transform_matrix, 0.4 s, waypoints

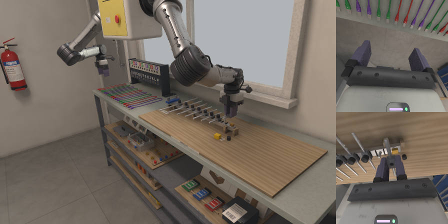R 226 -445 916, 0 0 -100, -2 -100 0, 19. L 39 569 991, 0 0 -100, 0 -100 0, 94. Base. Camera -567 -1048 1337, 54 75 -38, 79 -61 -6
right matrix: 1.000 -0.023 -0.002 0.226 -0.023 -1.000 -0.001 -0.445 -0.002 0.001 -1.000 0.916; gripper: 0.019
left matrix: 1.000 0.000 0.001 0.039 0.000 -1.000 0.001 0.569 0.001 -0.001 -1.000 0.991; gripper: 0.094
base: 0.000 0.000 0.000

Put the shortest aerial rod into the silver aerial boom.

right matrix: 1.000 -0.023 -0.002 0.229 -0.023 -1.000 0.002 -0.411 -0.002 -0.002 -1.000 0.907; gripper: 0.000
